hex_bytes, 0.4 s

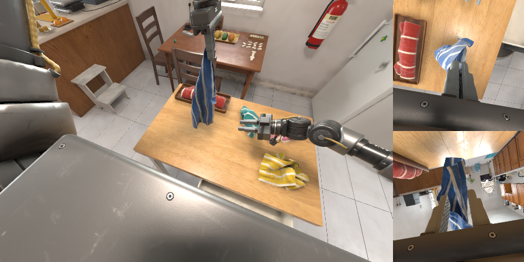R 210 499 349, -86 38 34, -37 0 -93, 29. L 48 226 441, 19 98 -8, -37 0 -93, 2. Base. Camera 1519, 0 84 54, 100 0 0

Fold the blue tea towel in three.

70985C8779858116F1BB8800800800800800800FC0800800800
